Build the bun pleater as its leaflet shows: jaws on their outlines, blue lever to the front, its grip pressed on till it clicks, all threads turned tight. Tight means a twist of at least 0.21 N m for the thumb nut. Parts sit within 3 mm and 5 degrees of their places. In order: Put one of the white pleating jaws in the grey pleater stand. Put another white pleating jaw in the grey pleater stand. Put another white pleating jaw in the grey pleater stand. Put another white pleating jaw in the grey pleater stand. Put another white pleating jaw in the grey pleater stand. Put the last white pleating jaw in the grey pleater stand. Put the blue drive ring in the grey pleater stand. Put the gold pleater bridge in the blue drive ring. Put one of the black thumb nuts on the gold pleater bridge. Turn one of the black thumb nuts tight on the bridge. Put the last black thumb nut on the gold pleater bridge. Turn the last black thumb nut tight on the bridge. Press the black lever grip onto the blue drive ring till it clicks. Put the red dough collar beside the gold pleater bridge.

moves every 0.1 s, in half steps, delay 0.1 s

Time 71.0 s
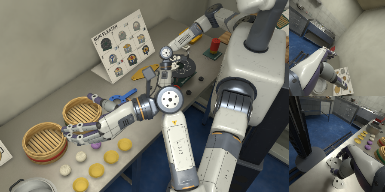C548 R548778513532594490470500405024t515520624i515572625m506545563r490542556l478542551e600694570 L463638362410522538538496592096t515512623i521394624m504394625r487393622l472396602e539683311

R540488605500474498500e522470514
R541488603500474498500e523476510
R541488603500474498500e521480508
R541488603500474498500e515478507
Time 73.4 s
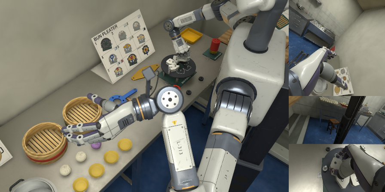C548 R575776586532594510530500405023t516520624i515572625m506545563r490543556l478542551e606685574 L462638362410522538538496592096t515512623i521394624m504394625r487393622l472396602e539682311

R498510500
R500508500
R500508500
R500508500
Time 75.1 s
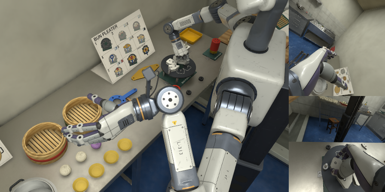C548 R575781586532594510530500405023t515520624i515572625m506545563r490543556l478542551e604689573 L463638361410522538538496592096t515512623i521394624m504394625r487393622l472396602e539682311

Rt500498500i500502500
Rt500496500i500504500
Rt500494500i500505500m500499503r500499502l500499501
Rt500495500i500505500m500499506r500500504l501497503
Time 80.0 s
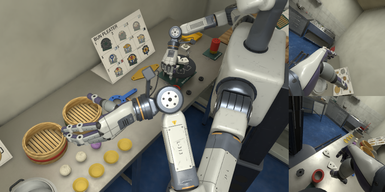C548 R548766532507598482467486407032t515514624i515579626m506544574r490541566l479539559e625691571 L462638362410522538538496592096t515512623i521394624m504394625r487393622l472396602e539682311

R460488404505478540500e511592449
R466482419505488541500e523588441
R472476442507496540500e534580435
R476474463512504537500e539572430
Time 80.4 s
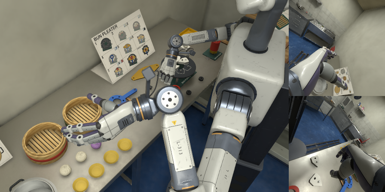C548 R539763513481597486484482403032t515514624i515579626m506544574r490541566l479539559e626710561 L462638362410522538538496592096t515512623i521394624m504394625r487393622l472396602e539682311

R482474485514512533500e544564426
R489476502515516529500e550554426
R499478518516520525500e549544428
R507480528517522521500e549532431
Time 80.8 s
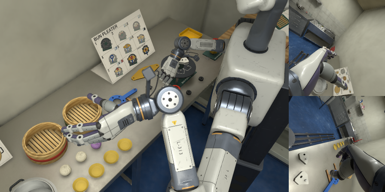C548 R535758511459591498479488403032t515514624i515579626m506544574r490541566l479539559e635723546 L462638362410522538538496592096t515512623i521394624m504394625r487393622l472396602e539683311

R512484535516522515500e546524437
R516488537516522511500e538518444
R516492533515520507500e533512453
R517494527511516504500e527508462
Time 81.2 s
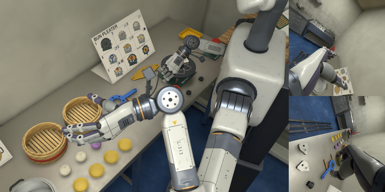C548 R537755519451586515465496406032t515514624i515579626m506544574r490541566l479539559e645729533 L463638362410522538538496592096t515512623i521394624m504394625r487393622l472396602e539682311

R513494521508510503500e517504473
R508498512506506501500
hold
R500500500
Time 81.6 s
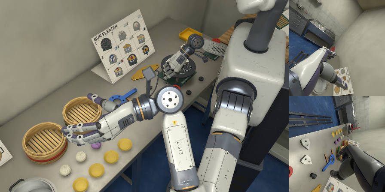C548 R540753523450584523459500409032t515514624i515579626m506544574r490541566l479539559e649730527 L463638362410522538538496592096t515512623i521394624m504394625r487393622l472396602e539682311

hold
hold
R500506500t501499500i500501500
R500532500t501497500i500503500
R500564500t500497500
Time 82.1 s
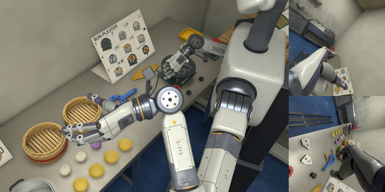C548 R540754523451584523459501409032t515514624i515579626m506544574r490541566l479539559e649730527 L462638362410522538538496592096t515512623i521394624m504394625r487393622l472396602e539682311

R500592500e508512467
R500604500e504514464
R500610498498500502500e498514467
R500608498e494514475
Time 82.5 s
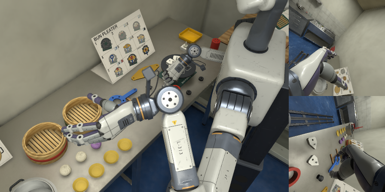C548 R539771523451584523459500409036t515511624i515582626m506544574r490541566l479539559e650732522 L462638362410522538538496592096t515512623i521394624m504394625r487393622l472396602e539682311

R500598500e489514480
R500580500e487512483
R500548498
R500518500
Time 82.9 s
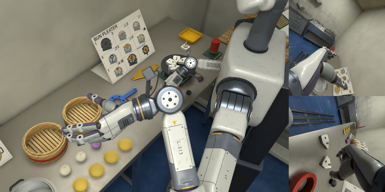C548 R539791523450584522459499409036t515511624i515582626m506544574r490541566l479539559e648735517 L462638362410522538538496592096t515512623i521394624m504394625r487393622l472396602e539682311

hold
hold
hold
R502520500
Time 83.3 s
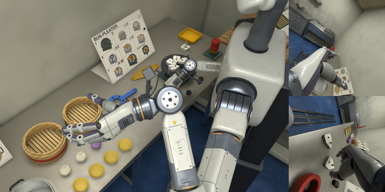C548 R539793523450584522459499409036t515511624i515582626m506544574r490541566l479539559e648735517 L462638362410522538538496592096t515512623i521394624m504394625r487393622l472396602e539682311

R502536500
R502538500502500498500
R500526500
R500514500
